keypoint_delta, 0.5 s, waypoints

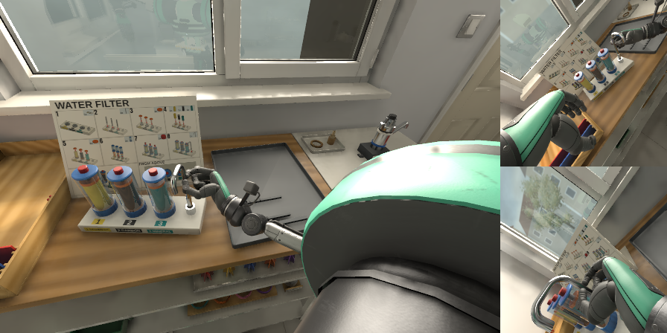R -157 383 397, -99 -11 0, 0 -2 100, 0, tips 18 35 106, 19 56 108, 6 45 63, -10 43 56, -22 42 51. L -439 280 130, 1 100 0, -16 0 -99, 50, tips 15 -14 124, 21 -79 125, 4 -79 125, -12 -80 122, -27 -82 109. Base. Head -45 37. Camera 541, 3 64 77, 100 -5 0

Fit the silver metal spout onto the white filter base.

R500513499t502516490i504484488m500500500r500500500l500500500 L500500500499500496501500505t500500500i500500500m500499500l500499500 B500500500
